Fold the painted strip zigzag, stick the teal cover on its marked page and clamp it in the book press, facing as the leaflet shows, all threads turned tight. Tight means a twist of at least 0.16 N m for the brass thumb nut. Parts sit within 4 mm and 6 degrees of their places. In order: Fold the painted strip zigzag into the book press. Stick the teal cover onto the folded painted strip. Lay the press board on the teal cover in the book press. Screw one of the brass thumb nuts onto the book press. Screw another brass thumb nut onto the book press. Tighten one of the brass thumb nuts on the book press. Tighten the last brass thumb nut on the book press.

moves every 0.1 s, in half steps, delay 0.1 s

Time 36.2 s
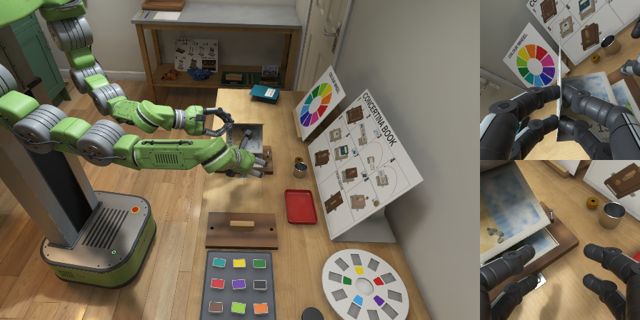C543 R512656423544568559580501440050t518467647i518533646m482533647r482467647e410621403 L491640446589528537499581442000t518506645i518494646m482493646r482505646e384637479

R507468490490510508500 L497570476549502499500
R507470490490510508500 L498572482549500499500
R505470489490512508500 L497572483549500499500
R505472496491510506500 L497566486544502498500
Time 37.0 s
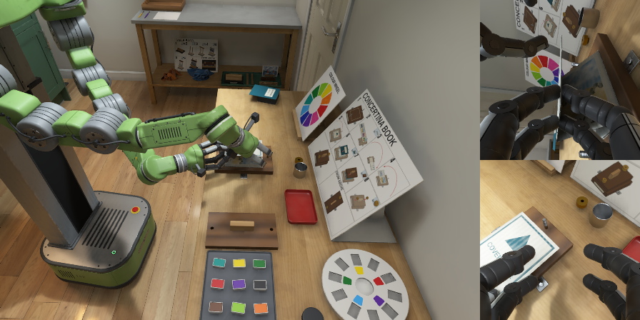C543 R513649432544576547573500432050t518467647i518533646m482533647r482467647e410617411 L491660440589506545500599486000t518506645i518494646m482493646r482505646e387641471

R486504594
R487508585
R489518567
R492524545
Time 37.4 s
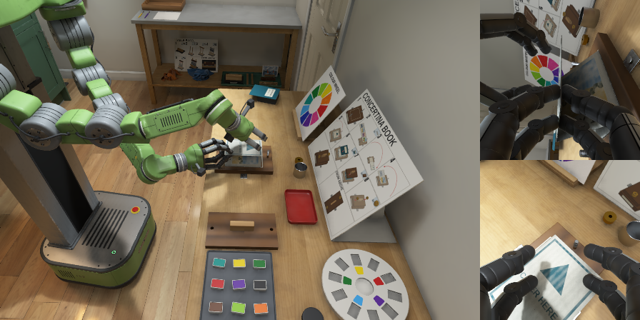C543 R511651449544576547573500432050t518467647i518533646m482533647r482467647e408620419 L491660441589507545500599486000t518506645i518494646m482493646r482505646e387641471

R494516523
hold
hold
hold
hold
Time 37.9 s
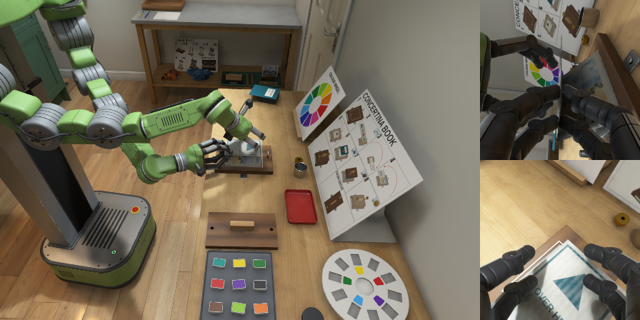C543 R511653452544576547573500432050t518467647i518533646m482533647r482467647e407622421 L491660441589507545500599486000t518506645i518494646m482493646r482505646e387641471

hold
L498498503
L498498506
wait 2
L497500501
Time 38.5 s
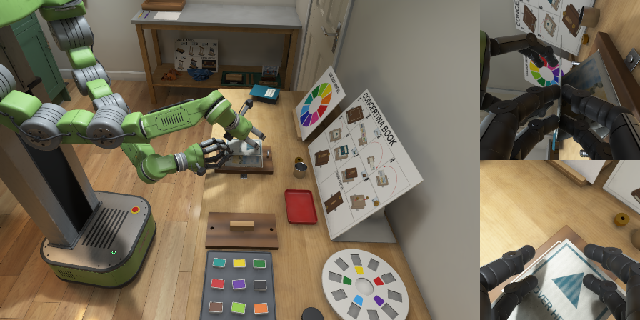C543 R511653452544576547573500432050t518467647i518533646m482533647r482467647e407622420 L491660441589507545500599486000t518506645i518494646m482493646r482505646e386641472

Lt500490496i500510496m500516492r500487494
Lt500497499i500503499m500506498r500495498
Lt500501500i500499500m500499500r500501500
Lt500501499i500499500m500499500r500501500
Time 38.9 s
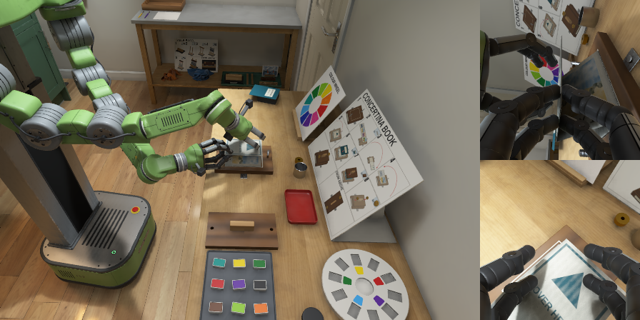C543 R511653452544576547573500432050t518467647i518533646m482533647r482467647e407622420 L491660441589507545500599486000t518507646i518494646m482493646r482505646e386641472

Lt500501499i500498500m500499499r500502500
Lt500502500i500498500m500498500r500502500
Lt500506500i500493500m500495500r500507500
Lt500508500i500492500m500492500r500509500
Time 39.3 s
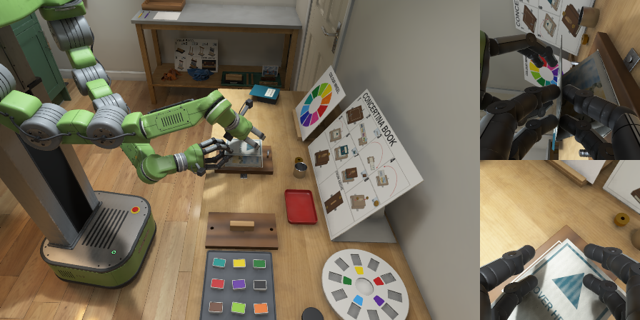C543 R511653452544576547573500432050t518467647i518533646m482533647r482467647e407622420 L491660441589507545500599486002t518509646i518491646m482490646r482508646e386641472

Lt500506500i500493500m500494500r500508500
hold
hold
hold
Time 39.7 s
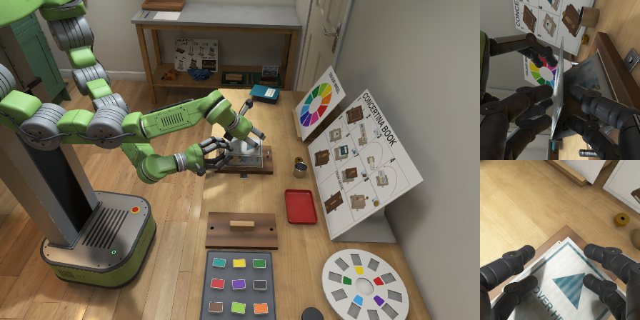C543 R511653452544576547573500432050t518467647i518533646m482533647r482467647e407622420 L491660441589507545500599486017t518517646i518484646m482483646r482516646e386641472

L493496500
L480494494
L467492488
L457492493
